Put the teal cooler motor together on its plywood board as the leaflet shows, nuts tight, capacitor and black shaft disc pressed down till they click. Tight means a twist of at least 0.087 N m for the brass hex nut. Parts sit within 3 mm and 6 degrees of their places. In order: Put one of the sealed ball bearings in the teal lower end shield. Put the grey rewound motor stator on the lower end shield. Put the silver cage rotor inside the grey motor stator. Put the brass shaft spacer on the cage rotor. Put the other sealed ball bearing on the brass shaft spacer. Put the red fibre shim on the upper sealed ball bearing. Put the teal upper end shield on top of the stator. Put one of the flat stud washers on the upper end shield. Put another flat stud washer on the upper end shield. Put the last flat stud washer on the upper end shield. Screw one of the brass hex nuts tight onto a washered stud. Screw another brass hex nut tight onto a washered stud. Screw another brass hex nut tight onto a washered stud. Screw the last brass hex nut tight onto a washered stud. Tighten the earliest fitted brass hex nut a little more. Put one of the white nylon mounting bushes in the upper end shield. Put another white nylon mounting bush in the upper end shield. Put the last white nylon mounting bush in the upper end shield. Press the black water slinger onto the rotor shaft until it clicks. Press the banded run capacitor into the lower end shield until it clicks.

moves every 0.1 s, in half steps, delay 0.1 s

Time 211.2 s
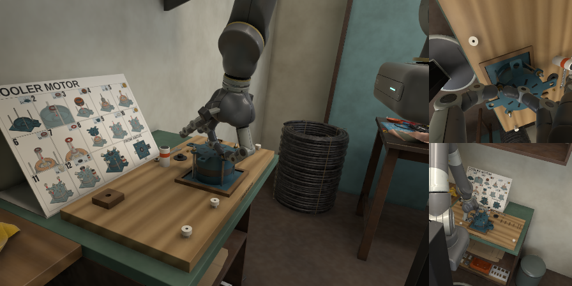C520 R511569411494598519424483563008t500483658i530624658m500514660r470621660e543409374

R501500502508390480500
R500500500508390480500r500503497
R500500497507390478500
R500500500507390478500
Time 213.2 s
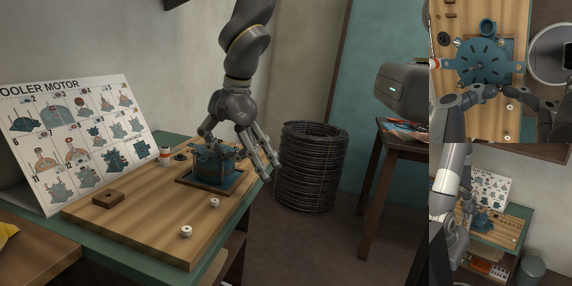C520 R511569410494598518587514453008t500483658i530625657m500514660r470620661e548408399

R500498500498512501500
R500500500498528504500t500499500m500495500
R502502499495562511500t500501499i500499501m500496498r500504496
R500502500494592516500t500505496i500493505m500492494r500501499
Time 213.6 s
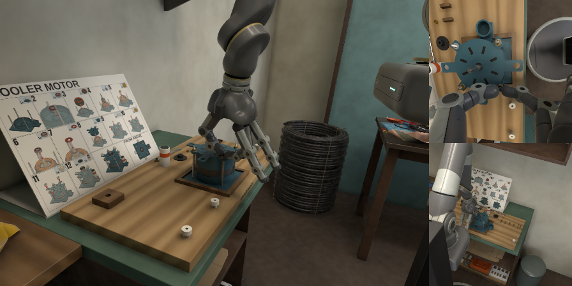C520 R511569410494598518582515444003t500485659i530625657m500512661r470619662e548408399

R498500501494608519500t500509495i500493506m500488492r500498502
R500500500495612521500i500492506r500495504
R500500500495612521500i500492506m500487492r500494504
R500500500492614520500i500492506r500494504
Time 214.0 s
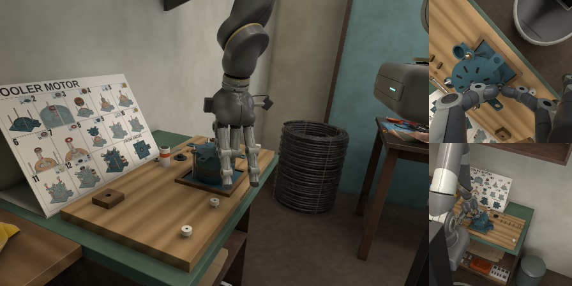C520 R511569410494598518517519403003t500485658i530618662m500511660r470616665e546408392

R501500502492612520500i500492505r500494504
R501502502493612522500i500492505r500492505
R501502502495612521500i500492505
R500500500494612519500i500492505r500495503
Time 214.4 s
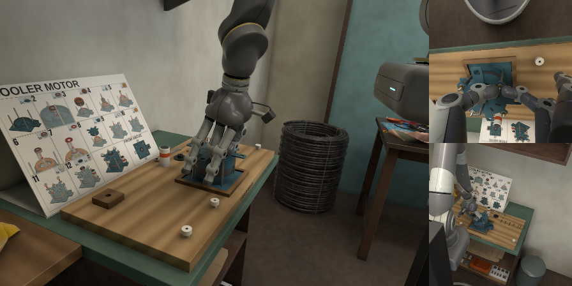C520 R510569410494598518434509426003t500485658i530608669m500511660r470608670e545408386

R500500500492614520500i500492504m500486492r500496502
R501502502493614522500i500493503
R501502502495612521500i500494503r500497501
R501500502492612520500m500486491r500497501
